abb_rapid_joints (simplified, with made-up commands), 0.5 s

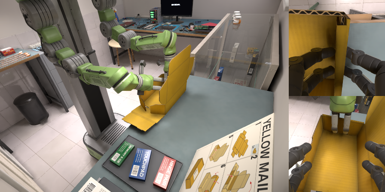R joints 7 0 63 39 101 -125 39, 558 -49 127, 3 83 -56, 98 8 16, 87, tips 18 -49 147, 18 54 147, -18 53 146, -18 -54 147. L joints -9 -1 61 45 40 -120 -43, 576 122 32, 14 0 -99, 5 100 0, 10, tips 19 16 143, 18 -10 142, -18 -11 143, -18 14 143. Torso joints 732. Base. Camera 895 -583 544, -48 63 -61, 83 54 -10
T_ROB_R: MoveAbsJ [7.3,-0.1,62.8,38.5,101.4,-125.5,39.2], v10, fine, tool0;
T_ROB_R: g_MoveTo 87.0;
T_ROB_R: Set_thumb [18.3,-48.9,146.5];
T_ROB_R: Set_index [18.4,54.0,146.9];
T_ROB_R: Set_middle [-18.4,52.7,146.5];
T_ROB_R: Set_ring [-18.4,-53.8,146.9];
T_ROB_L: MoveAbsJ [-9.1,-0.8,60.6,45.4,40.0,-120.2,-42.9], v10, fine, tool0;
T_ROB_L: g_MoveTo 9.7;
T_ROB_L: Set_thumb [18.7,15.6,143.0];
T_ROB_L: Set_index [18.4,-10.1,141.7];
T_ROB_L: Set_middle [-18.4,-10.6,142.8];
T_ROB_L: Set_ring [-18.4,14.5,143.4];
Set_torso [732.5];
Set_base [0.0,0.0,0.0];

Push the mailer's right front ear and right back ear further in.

T_ROB_R: MoveAbsJ [13.8,2.7,68.0,33.9,88.1,-137.9,50.9], v300, fine, tool0;
T_ROB_R: g_MoveTo 64.4;
T_ROB_R: Set_thumb [18.3,-38.9,146.5];
T_ROB_R: Set_index [18.4,39.1,146.8];
T_ROB_R: Set_middle [-18.4,39.0,146.4];
T_ROB_R: Set_ring [-18.4,-38.9,146.8];
T_ROB_L: MoveAbsJ [-10.2,-3.3,70.8,46.0,44.9,-129.0,-36.8], v150, fine, tool0;
T_ROB_L: g_MoveTo 28.9;
T_ROB_L: Set_thumb [18.7,24.3,146.2];
T_ROB_L: Set_index [18.4,-23.7,145.8];
T_ROB_L: Set_middle [-18.4,-24.4,145.9];
T_ROB_L: Set_ring [-18.4,23.8,146.5];
Set_base [-0.1,0.1,0.0];
